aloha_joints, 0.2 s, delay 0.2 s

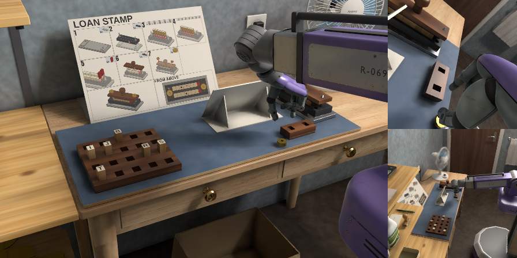R joints -12 80 51 -35 -93 111, 567 -8 86, 1 -1 -100, -11 -99 1, 16, tips 15 23 122, 15 72 123, 6 36 87, -8 31 78, -18 32 70. Torso joints 635. Base. Camera -188 558 566, 80 -33 -50, -38 -93 1
[-0.201, 1.402, 0.051, -0.619, -1.617, 1.929, 0.17, 0.015, 0.023, 0.122, 0.015, 0.072, 0.123, 0.006, 0.036, 0.087, -0.008, 0.031, 0.078, -0.018, 0.032, 0.070, 0.635, 0.000, 0.000, 0.000]

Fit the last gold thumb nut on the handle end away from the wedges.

[-0.241, 1.340, 0.040, -0.593, -1.608, 2.011, 0.18, 0.015, 0.023, 0.122, 0.015, 0.072, 0.123, 0.006, 0.036, 0.087, -0.008, 0.031, 0.077, -0.018, 0.033, 0.071, 0.635, 0.000, 0.000, 0.000]
